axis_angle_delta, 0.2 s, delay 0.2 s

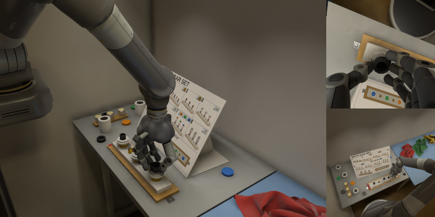R 416 -256 97, -2 3 -100, -38 92 3, 32, tips 0 -27 175, 30 19 177, 0 28 178, -30 19 177. Camera 76 -922 664, 43 78 -45, 87 -49 -2

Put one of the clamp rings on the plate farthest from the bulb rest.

position: -0.2 -0.2 0.0; rotation: 0.00 0.01 -1.00 50.1; gripper: 1.7; thumb: 0.0 1.0 -0.3; index: 0.0 -0.1 -0.1; middle: 0.0 -1.3 -0.3; ring: 0.0 -0.2 -0.1
